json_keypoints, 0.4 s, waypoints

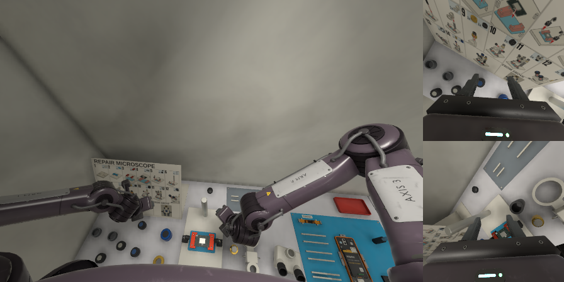R 325 -27 168, 39 23 -89, -55 -72 -42, 58. L 340 323 154, 31 15 -94, 42 -91 -1, 66. Base. Head 5 48. Camera 134 9 837, 67 6 -74, 9 -100 0
{"right": {"points": [278.3, -54.2, 274.9, 346.7, 0.8, 184.4, 303.9, -54.8, 151.4]}, "left": {"points": [303.1, 304.6, 266.5, 358.3, 283.6, 153.6, 322.1, 361.4, 154.0]}, "base": [0.0, 0.0, 0.000], "head": [0.088, 0.831]}

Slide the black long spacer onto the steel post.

{"right": {"points": [263.1, -77.3, 257.3, 324.5, -9.7, 170.3, 313.6, -81.1, 141.8]}, "left": {"points": [303.0, 305.2, 266.5, 358.2, 284.2, 153.6, 321.9, 362.0, 154.0]}, "base": [0.0, -0.2, 0.000]}
